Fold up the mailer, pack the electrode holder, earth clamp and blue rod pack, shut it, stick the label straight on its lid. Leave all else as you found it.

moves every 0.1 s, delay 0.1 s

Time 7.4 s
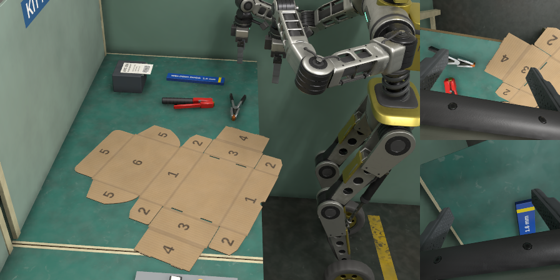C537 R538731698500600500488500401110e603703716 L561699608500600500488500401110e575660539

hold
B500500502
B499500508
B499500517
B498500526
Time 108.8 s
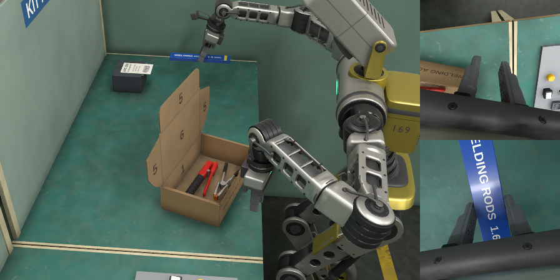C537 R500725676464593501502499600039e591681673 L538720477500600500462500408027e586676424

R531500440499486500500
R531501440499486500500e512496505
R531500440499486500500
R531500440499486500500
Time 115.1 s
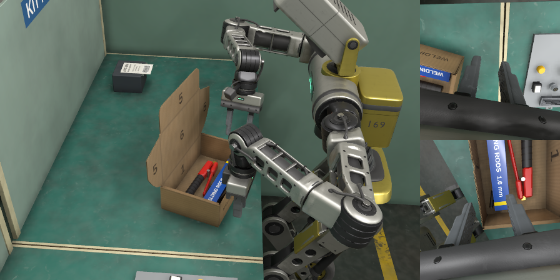C537 R527713539492596474404500529044e527673625 L527720471500600500471500404027e580676423

hold
R501500501 L501500501
hold
hold
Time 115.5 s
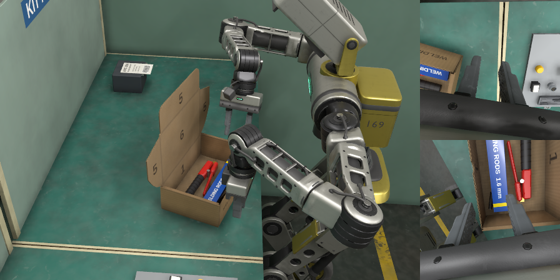C537 R527712539492596474404500529044e525673624 L527720471500600500471500404027e580676423

hold
R498473497501502508500 L496494489504520504514
R495446495502504515500 L491488479508539508500
R488439496502504517500 L490485475509546510500
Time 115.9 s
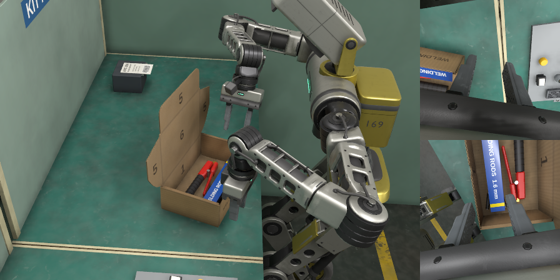C537 R526704538484595475405492531044e525669623 L525718468497600504452502412041e583675423

R477444501502503515500 L487486479509546510500
R464450507502503512500 L478487487509544508500
R458456510502503510500 L468488496508540506500
R457461511501502509500 L455491510507533504500
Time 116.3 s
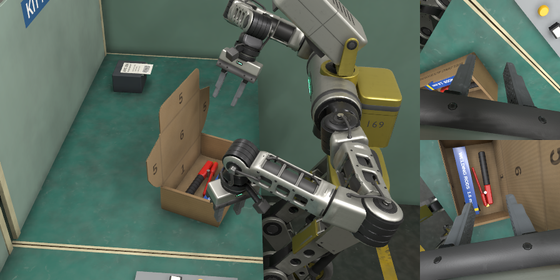C537 R514680540463591480411471535044e529653620 L517712461493597523408503461041e589674423

R462467511501502508500 L446494522506526501500
R477481507501501505500 L442496528506523500500e425510517
R492494502 L442496529506522500500e428506525
L443495528505522500500e432501533
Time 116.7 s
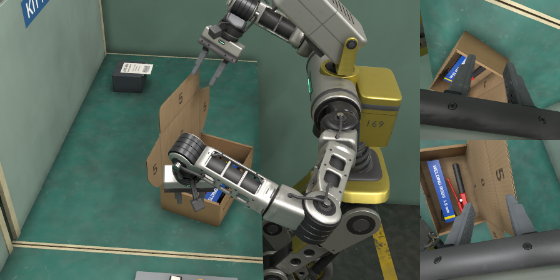C537 R502669544455587482414463536044e531647621 L494709471504594535400504501041e561679428

L444495527505521501500
L450496524505518501500
L457497521504516501500
L468498516503512500500
